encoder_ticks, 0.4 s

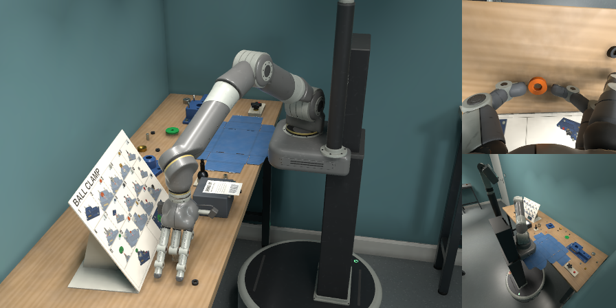R joints -66 51 4 68 -23 71 -40, 319 639 9, 0 0 -100, -1 100 0, 43, tips 0 -35 158, 30 125 157, 0 32 160, -30 125 157. Torso joints 666. Base. Camera -110 1823 953, 21 -87 -45, -97 -23 -1
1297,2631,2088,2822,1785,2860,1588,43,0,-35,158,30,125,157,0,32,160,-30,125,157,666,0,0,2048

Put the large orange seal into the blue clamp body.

1297,2631,2088,2822,1786,2860,1588,29,0,-28,158,30,125,156,0,24,160,-30,125,156,666,0,0,2048
